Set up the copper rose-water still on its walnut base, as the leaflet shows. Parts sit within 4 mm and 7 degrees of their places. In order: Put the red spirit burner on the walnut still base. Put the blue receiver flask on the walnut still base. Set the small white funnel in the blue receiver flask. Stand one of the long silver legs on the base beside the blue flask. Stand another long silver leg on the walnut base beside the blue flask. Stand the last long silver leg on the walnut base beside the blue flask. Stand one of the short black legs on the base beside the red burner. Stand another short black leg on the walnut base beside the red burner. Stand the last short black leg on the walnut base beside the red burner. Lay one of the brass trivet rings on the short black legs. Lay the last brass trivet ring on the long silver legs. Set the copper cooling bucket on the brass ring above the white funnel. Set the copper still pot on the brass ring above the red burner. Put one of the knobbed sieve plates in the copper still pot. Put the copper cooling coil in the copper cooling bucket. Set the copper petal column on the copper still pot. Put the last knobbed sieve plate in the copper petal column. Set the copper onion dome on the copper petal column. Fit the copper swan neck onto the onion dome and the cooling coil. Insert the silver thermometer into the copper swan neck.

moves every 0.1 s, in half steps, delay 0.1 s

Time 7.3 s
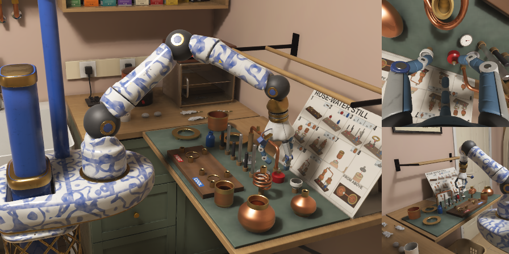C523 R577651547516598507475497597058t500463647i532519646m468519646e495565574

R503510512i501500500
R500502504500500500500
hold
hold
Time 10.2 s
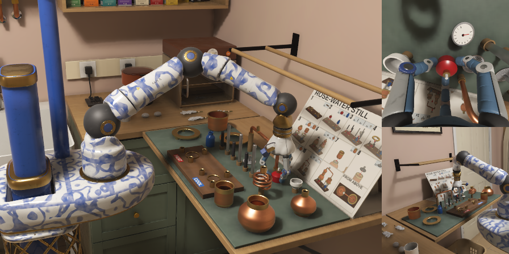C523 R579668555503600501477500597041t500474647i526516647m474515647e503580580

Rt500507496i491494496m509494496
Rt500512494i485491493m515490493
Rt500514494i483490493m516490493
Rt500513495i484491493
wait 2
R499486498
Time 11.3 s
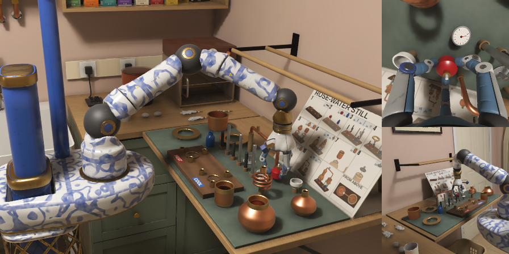C523 R578663553503600501475500597038t500476646i525515646m476514646e502576578

R442430463501492502500e454442493
R432426482500492500500e441438504
R426426504498492501500
R423430522499492503500
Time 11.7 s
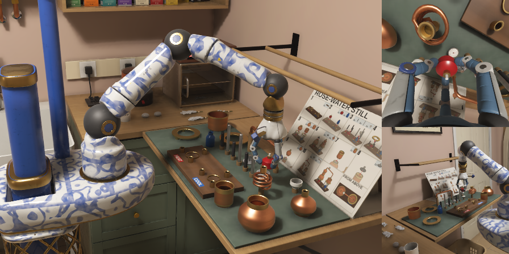C523 R566649546504600502470499595038t500476646i525515646m476514646e492563576

R422440536499492503500
R418460548499492503500
R415482558499492503500e412456505
R418506563501494502500e420466504
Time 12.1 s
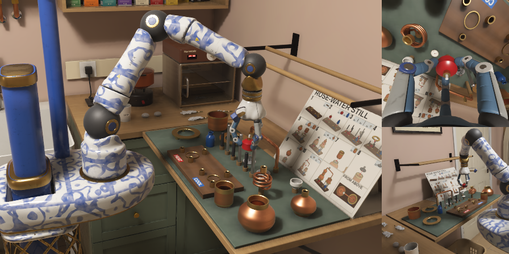C523 R549637552503600501464500593038t500476646i525515646m476514646e473550577

R420524564501494502500
R423536565499492503500
R427542566499492503500
R429544565501494502500e456490498
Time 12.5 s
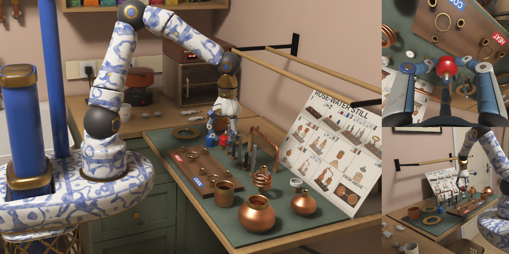C523 R532641566503600502460500591038t500476646i525515646m476514646e457543576

R427542566501494502500e460492501
R430540567501494502500e464494501
R433540565501494502500
R446542554501494502500
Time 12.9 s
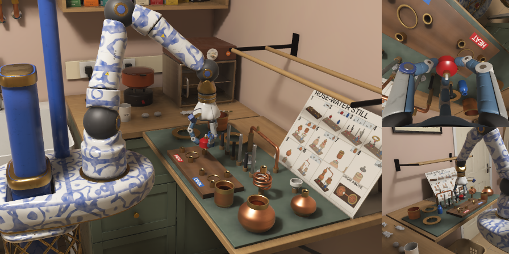C523 R517650580502600501455500589038t500476646i525515646m476514646e448541576

R460542540
R478536522
R492526507
hold
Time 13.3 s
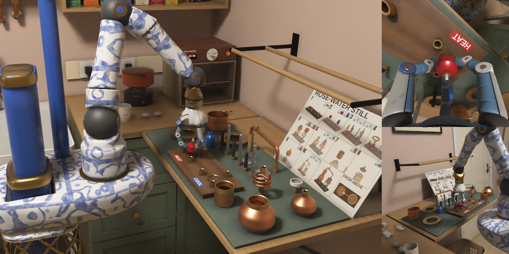C523 R508659589502600501453500588038t500476646i525515646m476514646e446542579

R499504498500498500500
hold
hold
R501504502
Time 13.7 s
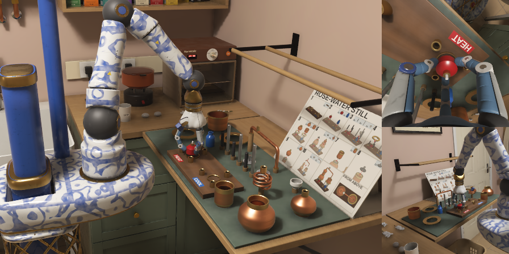C523 R508661588502600501452500588038t500476646i525515646m476514646e447543580

R503512501503500501500
R503516501
R502514499
hold
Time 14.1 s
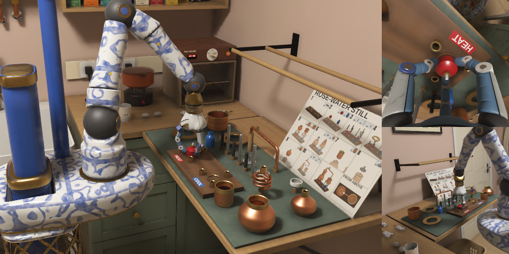C523 R508663589501600502452498588038t500476646i525515646m476514646e449544582

hold
R500500500
hold
Rt500509497i488494495m512493495
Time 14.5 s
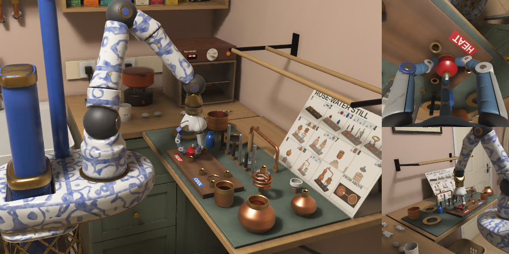C523 R508664589501600502452498588038t500476646i525515646m476514646e449544582

Rt500503499i496498499m504498499
R500498500t500499500i501500500m499500500
Rt500499500i501500500m499501500
Rt500498500i501501500m499501500
Rt500498500i502501500m498501500
R500496500t500493500i505503500m495502500
R500486500t500490500i507504500m493504500
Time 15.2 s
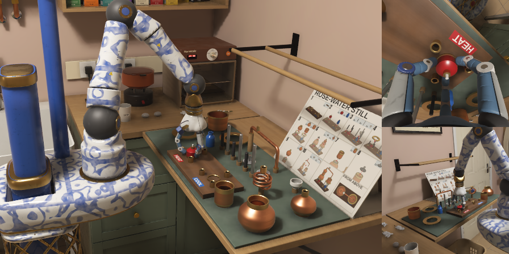C523 R508664589501600502452498588043t500473647i527516646m473516646e449544582

R500472500i505502500m495502500e481492486
R499452498i502501500e474486472
R500440500500502500500m499500500e472480457
R505448507500506500500e480486471
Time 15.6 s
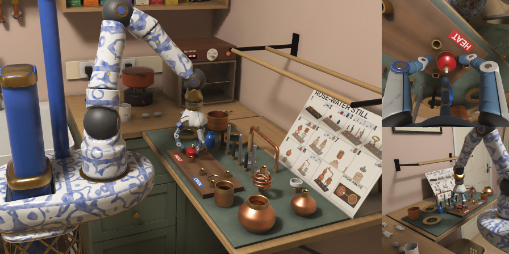C523 R508658589501600503452498588058t500463647i533519647m468518646e446542578

R509464516498510501500
R517480532498520501500
R523490542498528501500
R529494551501534502500
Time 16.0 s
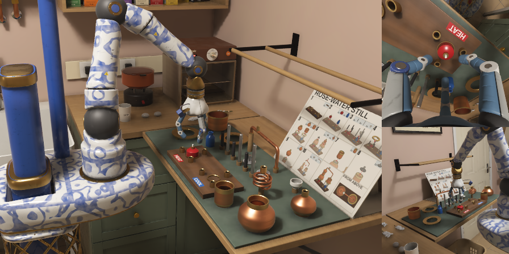C523 R510649592502600502460499592059t500463647i533519647m467518646e443541577

R529496555501536502500
R529496557501538502500
R529496557500538500500e509536561
R530498555500536500500e510538558
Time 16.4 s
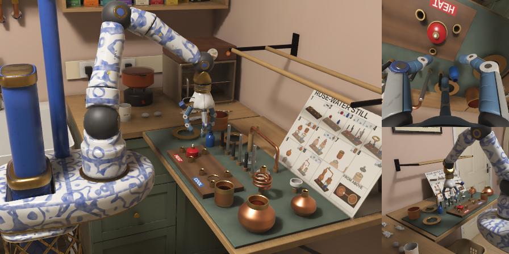C523 R516648604501600501485499599059t500463647i533519647m467518646e445547589

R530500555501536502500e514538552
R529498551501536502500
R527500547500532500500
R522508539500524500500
